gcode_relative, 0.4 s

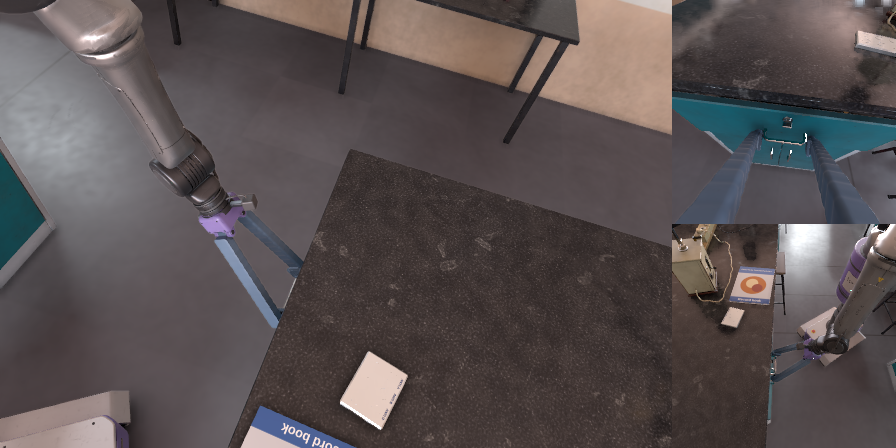R 799 151 748, 45 -31 -84, -56 -83 1, 113. Camera 633 -315 1703, 28 54 -80, 94 -30 13

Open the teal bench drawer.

G91 G1 X-67.2 Y46.2 Z0.3 A0.0 B0.0 C0.0 S103.5
